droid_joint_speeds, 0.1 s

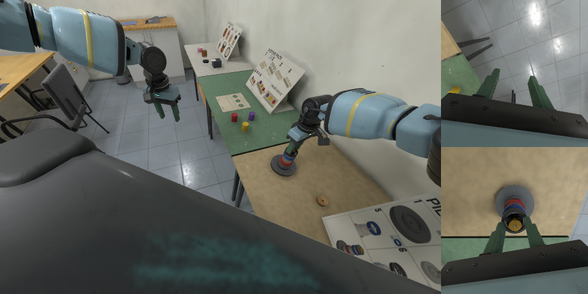R joints 105 6 -127 53 -62 65 167, 585 -105 140, 0 0 -100, -79 62 0, 37. L joints -34 130 26 100 116 -63 34, 449 390 260, 0 0 -100, -10 99 0, 55. Torso joints 508. Camera 97 29 629, 59 24 -77, 38 -92 0

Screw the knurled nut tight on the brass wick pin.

[0.16, 0.05, 0.04, 0.12, 0.03, 0.09, 0.04, 0.66, 0.01, -0.01, 0.00, 0.01, 0.00, 0.00, 0.00, 0.50, 0.000]
